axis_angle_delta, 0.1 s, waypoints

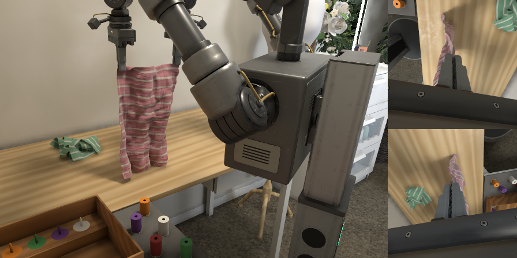R 453 -69 1170, 2 11 -99, -95 32 1, 2. L 534 119 1169, 0 1 -100, 88 -48 0, 3. Base. Camera -187 873 1392, 47 -79 -39, -85 -52 4

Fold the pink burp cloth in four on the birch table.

right position: 0.0 -1.4 1.0; rotation: -0.53 0.26 -0.81 1.4; gripper: 0.0
left position: -0.1 -1.1 1.0; rotation: -0.01 -0.02 1.00 2.4; gripper: 0.5
base: 0.0 0.0 0.0
